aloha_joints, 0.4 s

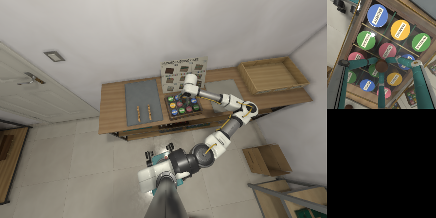R joints 89 74 -81 129 91 -95 62, 466 -337 92, -1 -1 -100, 99 -12 -1, 24, tips 0 -19 199, 16 9 199, -17 10 199. Torso joints 299. Base. Camera 99 -29 981, 38 -12 -92, -32 -95 0
[1.558, 1.287, -1.414, 2.248, 1.591, -1.655, 1.076, 0.14, 0.000, -0.019, 0.199, 0.016, 0.009, 0.199, -0.017, 0.010, 0.199, 0.299, 0.000, 0.000, 0.000]

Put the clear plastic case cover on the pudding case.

[1.602, 1.294, -1.371, 2.252, 1.651, -1.702, 1.078, 0.23, 0.000, -0.028, 0.199, 0.025, 0.014, 0.199, -0.026, 0.015, 0.199, 0.299, 0.000, 0.000, 0.000]
